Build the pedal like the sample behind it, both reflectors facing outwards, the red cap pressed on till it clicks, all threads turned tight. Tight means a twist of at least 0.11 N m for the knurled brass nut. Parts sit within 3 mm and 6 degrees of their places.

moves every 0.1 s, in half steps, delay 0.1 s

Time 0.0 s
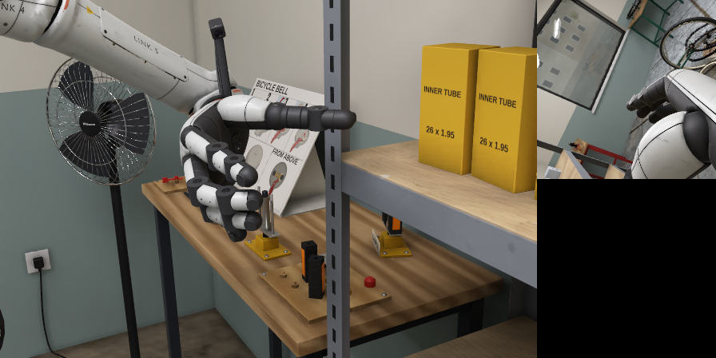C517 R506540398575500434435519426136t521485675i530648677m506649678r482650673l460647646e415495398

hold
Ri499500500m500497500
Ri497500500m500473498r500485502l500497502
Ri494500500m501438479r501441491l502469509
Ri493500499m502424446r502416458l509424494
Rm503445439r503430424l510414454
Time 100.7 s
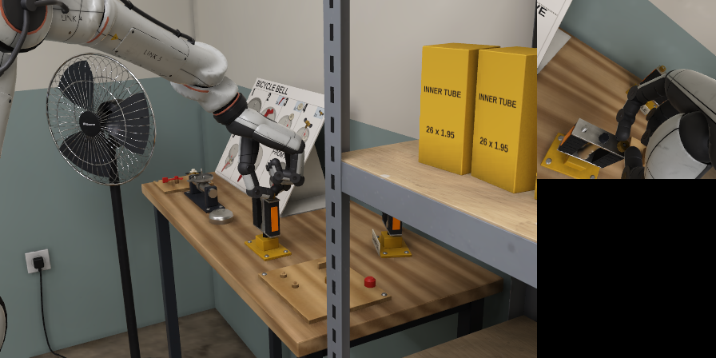C517 R500598525499600500595501531000t513555655i535577657m509563603r486558592l470556583e425502422

Rt507500499i495499498r500500501
Rt508500499i495499498
Rt509501498i495498498
Rt508502498i496497498
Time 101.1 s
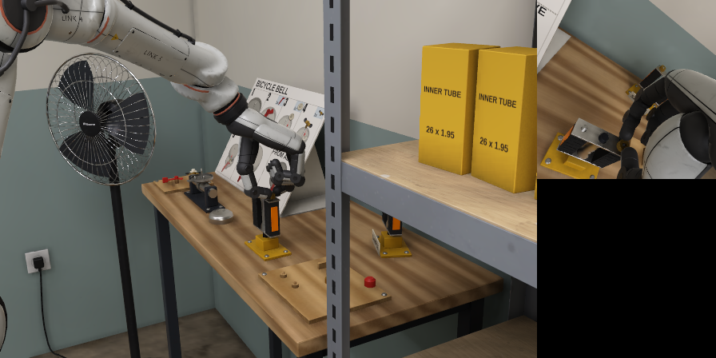C517 R500598525499600500595501531000t519552655i530579657m509563604r486558593l470556583e425502422

Rt506503499i497497499
Rt503499500i498501500
Rt502496500i499504500
Rt501494500i499505500
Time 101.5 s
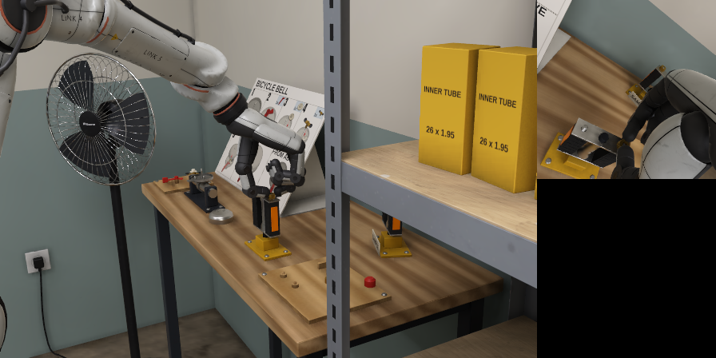C517 R500598525499600500595501531000t524550654i526581657m509563604r486558593l470556583e425502422

Rt498496500i501504500
Rt492499500i506501500
Rt488504500i511497500m500501501
Rt488506500i512494500
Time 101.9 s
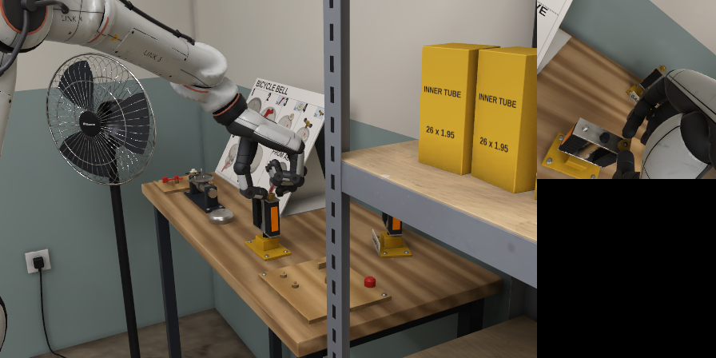C517 R500598525499600500595501531006t520546654i530585657m509563604r486558593l470556583e425502423

Rt493507500i507494499
Rt499506500i500494499
Rt504506500i496494499
Rt505506499i496494499
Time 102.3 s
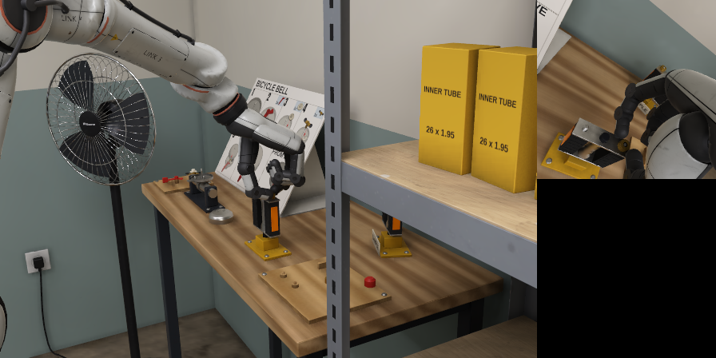C517 R500598525499600500595501531000t511554655i538577656m509564605r486558593l470556583e425502423

Rt504503499i497497499
Rt504501499
Rt505500499i496498498
Rt506500499i495499498
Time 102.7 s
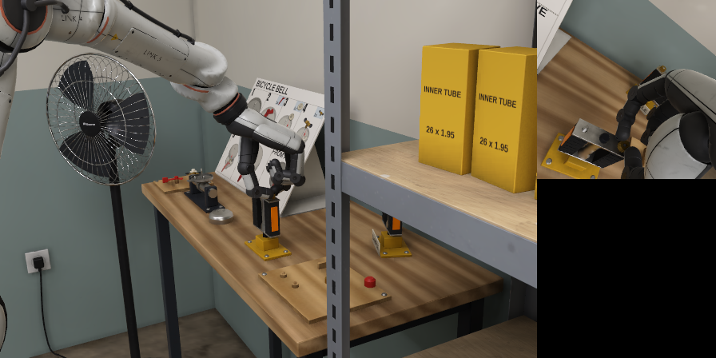C517 R500598525499600500595501531000t514555655i535577657m509564605r486558593l470556583e425502422

Rt507501499i495499498
Rt508501498i495498498
Rt508502498i496498498
Rt507502498i497497498
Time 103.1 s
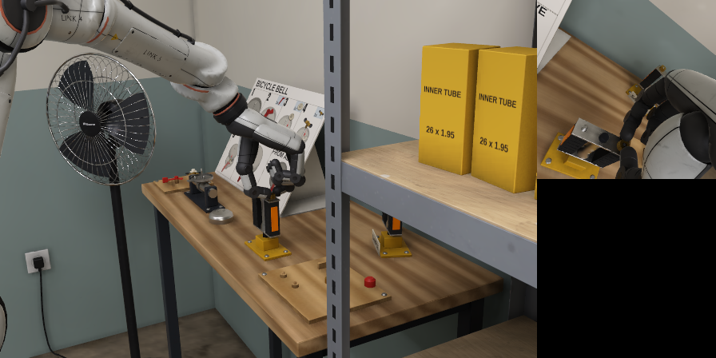C517 R500598525499600500595501531000t520551655i529579657m509564605r486558593l470556583e425502422

hold
Rt503497500i499503500
Rt502495500i499506500
Rt500495501
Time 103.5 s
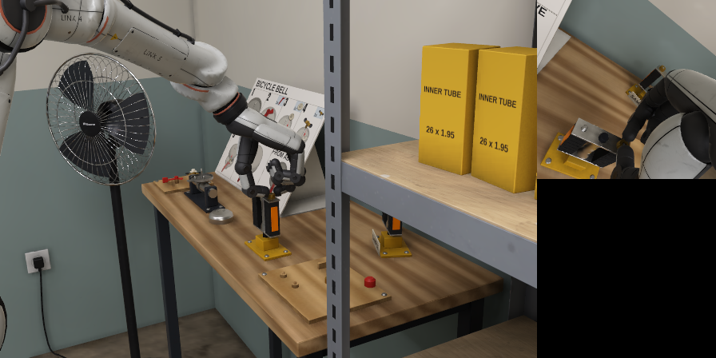C517 R500597525499600500595501531001t525550654i526581656m509564605r486558593l470556583e425502422

Rt494497500i504502500
Rt489501500i509498500
Rt487505500i512495500
Rt491507500i509494500
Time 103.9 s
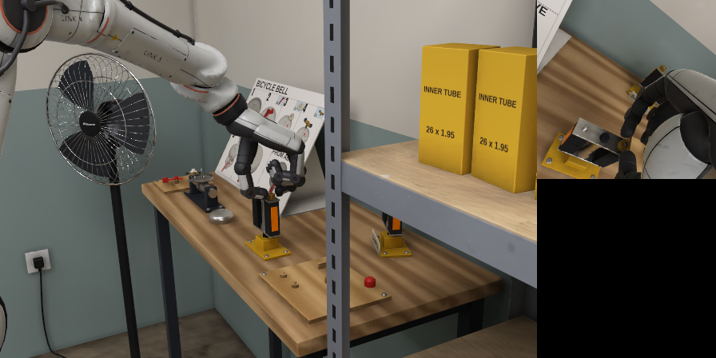C517 R500598525499600500595501531005t517547654i533584657m509564605r486558593l470556583e425502423

Rt497506500i503494500
Rt502506500i498494499
Rt504506499i495494498
Rt504504500
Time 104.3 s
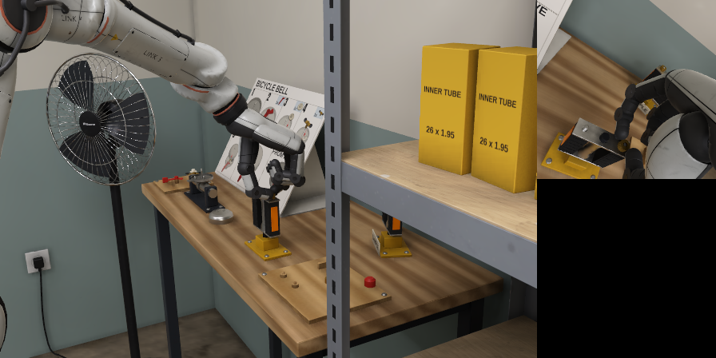C517 R500598525499600500595501531000t512555654i537576656m509564605r486558593l470556583e425502423

Rt504502500i497498499
Rt505501499
Rt506500498i496498498
Rt507500498i495499498
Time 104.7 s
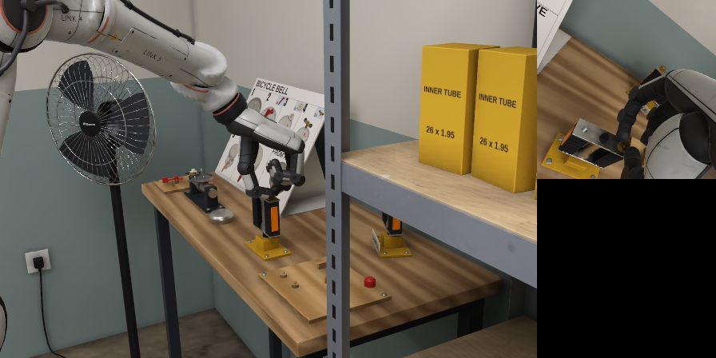C517 R500598525499600500595501531000t514554655i535577657m509564605r486558593l470556583e425502422

Rt508501499i495499498
Rt508502499i495498498
Rt507502499
Rt507503499i498497499
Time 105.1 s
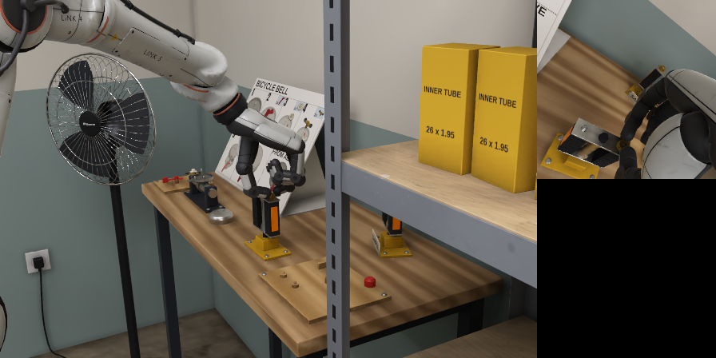C517 R500598525499600500595501531000t521551655i528579657m509564605r486558593l470556583e425502422

Rt504498500i499502500
Rt503495500i499505500
Rt501494500i499505500
Rt497496500i502503500
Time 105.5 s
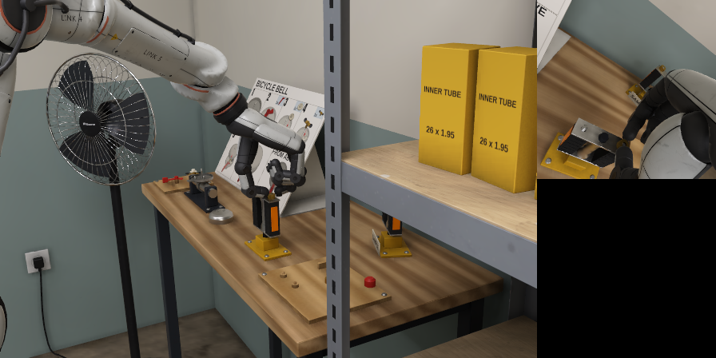C517 R500598525499600500595501531004t525548655i526583657m509564605r486558593l470556583e425502422

Rt491500500i507500500
Rt487505500i511496500
Rt488507500i511494500
Rt494507500i506494500
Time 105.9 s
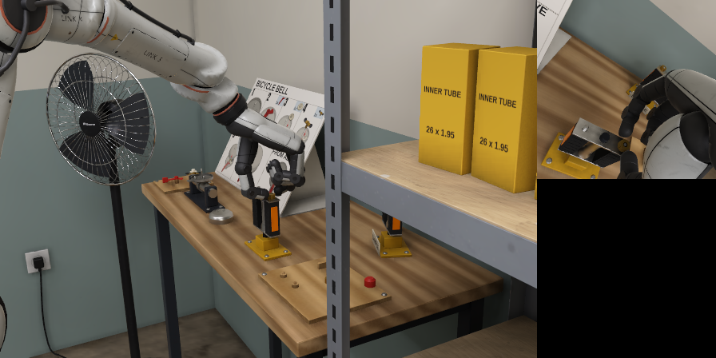C517 R500598525499600500595501531003t514548655i535582657m509564605r486558593l470556583e425502423

Rt500506499i499494499
Rt504506499i495494499
Rt505504499
Rt504502500i497497499
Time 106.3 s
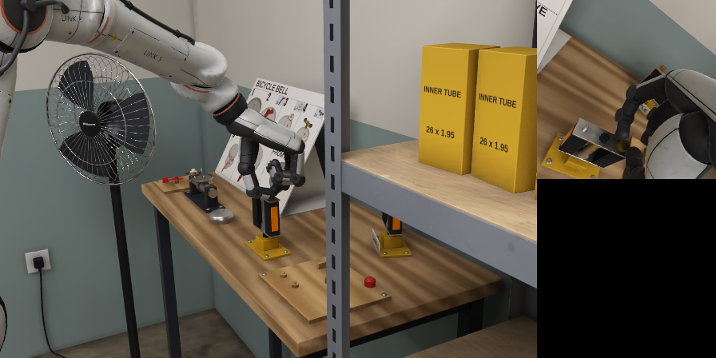C517 R500598525499600500595501531000t513556654i536576657m509564605r486558593l470556583e425502423

Rt504501499i497498498
Rt506500499i497498498
Rt507500499i496499498
Rt508500499i495499498
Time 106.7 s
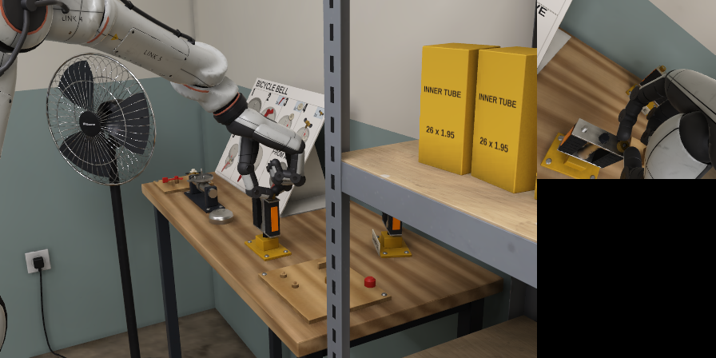C517 R500598525499600500595501531000t515554655i534578657m509564605r486558593l470556583e425502422

Rt508501499i495498498
Rt507502498i495497498
Rt506502498i497497498
Rt504499500i498501500
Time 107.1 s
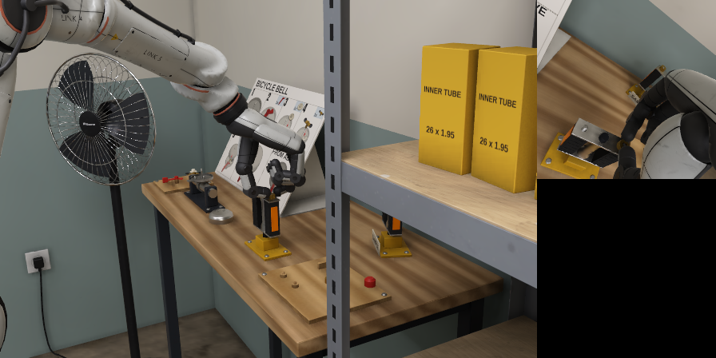C517 R500598525499600500595501531000t522551654i527579657m509564605r486558593l470556583e425502422

Rt503497501i500503500
Rt502494501i500505500
Rt499495501
Rt493498500i505502500
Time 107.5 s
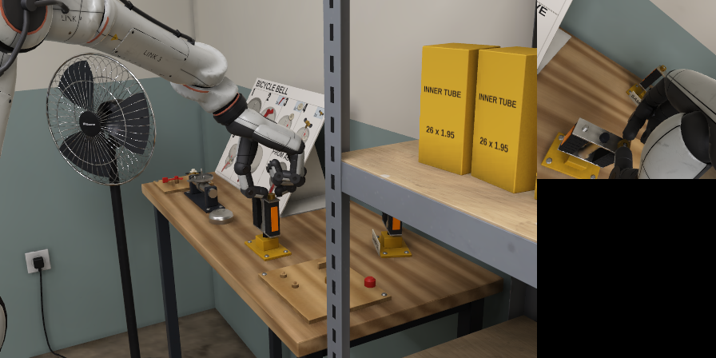C517 R500598525499600500595501531005t526547655i526583657m509564605r486558593l470556583e425502422

Rt488503500i510498500
Rt487506500i512495500
Rt492506500i508494500
Rt498506499i502494499
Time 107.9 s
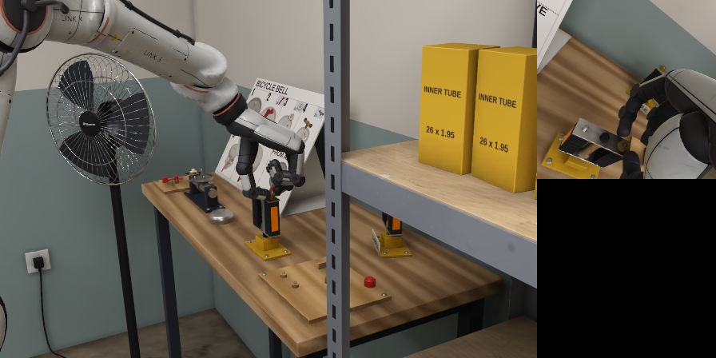C517 R500598525499600500595501531001t512550655i538581657m509564605r486558593l470556583e425502423

Rt503506499i497494499
Rt504506499i495494499
Rt504503500
Rt504501500i497498499
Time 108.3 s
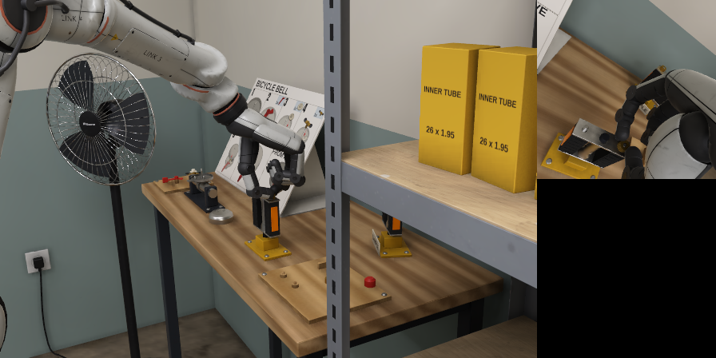C517 R500598525499600500595501531000t513555655i536576657m509564605r486558593l470556583e425502423

Rt505501499i497498498
Rt506500499i496499498
Rt507500498i495499497
Rt508501498i495498497
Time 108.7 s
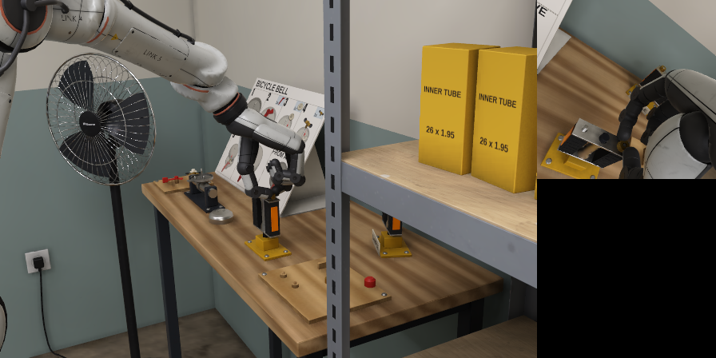C517 R500598525499600500595501531000t516553655i533578657m509564605r486558593l470556583e425502422

Rt508502498i495498498
Rt507502499
Rt506503499
Rt503498500i499502500
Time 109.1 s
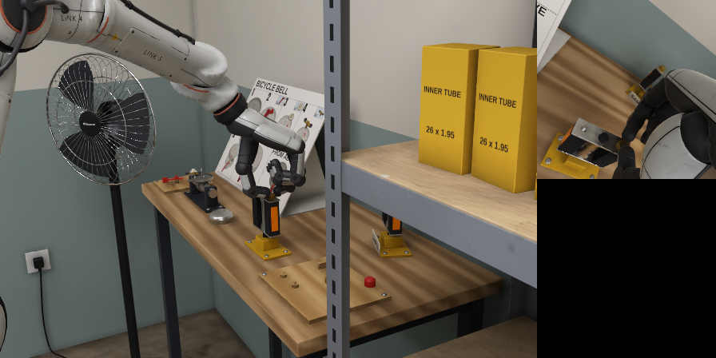C517 R500598525499600500595501531000t523551654i526579656m509564605r486558593l470556583e425502422

Rt502495500i499505500
Rt501494500i499505500
Rt496496500i503503500
Rt490501500i508499500
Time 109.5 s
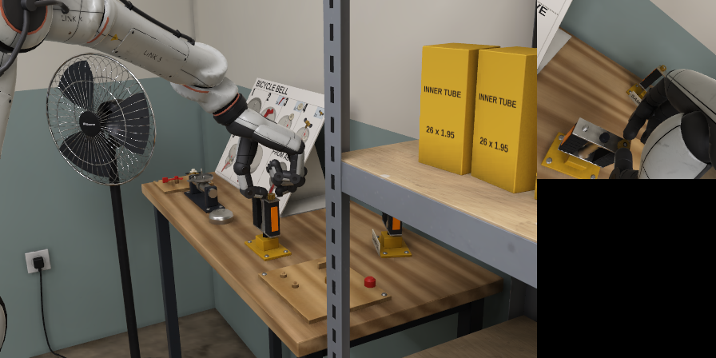C517 R500598525499600500595501531007t525546654i526584656m509564605r486558593l470556583e425502422

Rt487505500i512496500
Rt489507500i510494500
Rt495506500i504494500
Rt501506499i498494499
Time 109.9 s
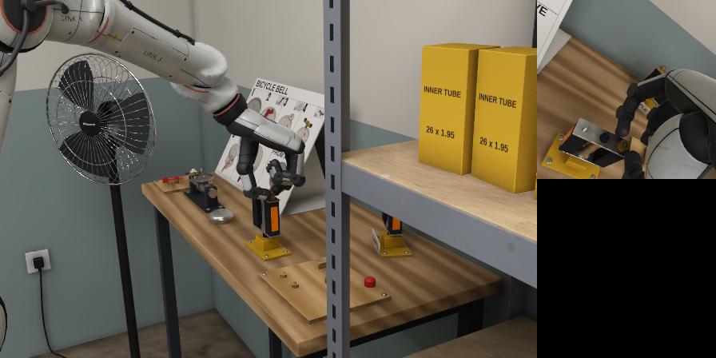C517 R500598525499600500595501531000t511551654i539580657m509564605r486558593l470556583e425502423

Rt505506499i496494498
Rt505504500i496496499
Rt504502500
Rt505501500i497498499
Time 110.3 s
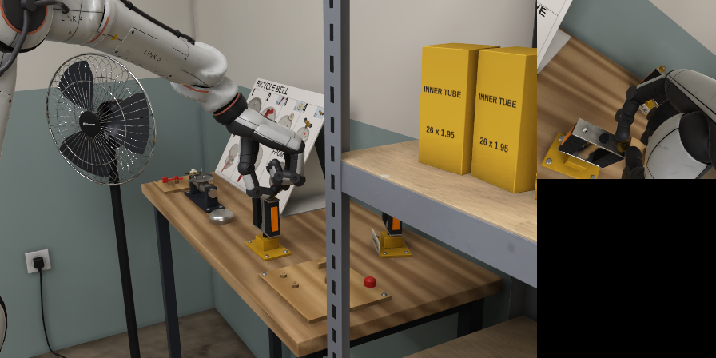C517 R500598525499600500595501531000t513555654i536576657m509564605r486558593l470556583e425502422

Rt505500499i496499498
Rt507500499i495499498
Rt508500498i495499498
Rt508501498i495498498
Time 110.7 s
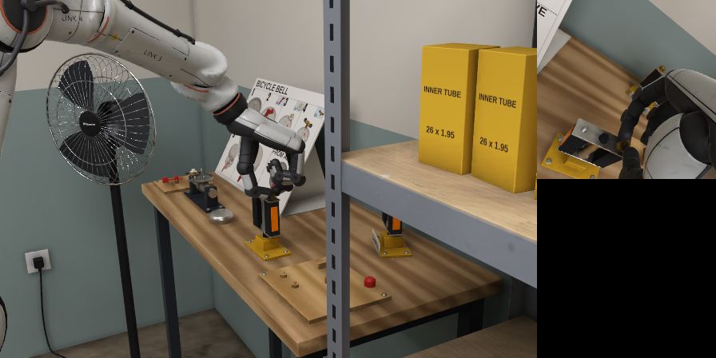C517 R500598525499600500595501531000t517552655i531579657m509564605r486558593l470556583e425502422

Rt508502498i496498498
hold
Rt504499500i499501500
Rt502496501i499504500
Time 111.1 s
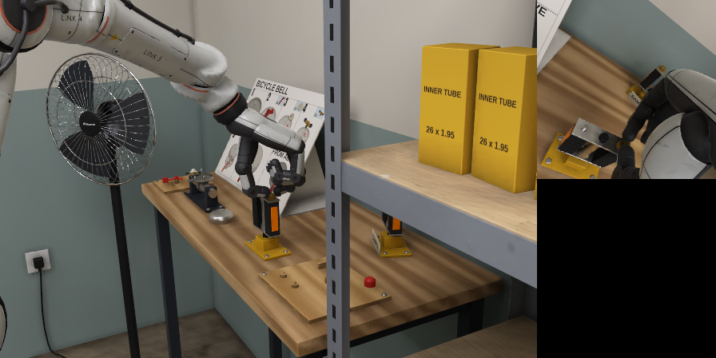C517 R500598525499600500595501531000t524551654i526580656m509564605r486558593l470556583e425502422

Rt501494501i499505500
Rt498495500i501504500
Rt492499500i506501500
Rt488503500i511497500
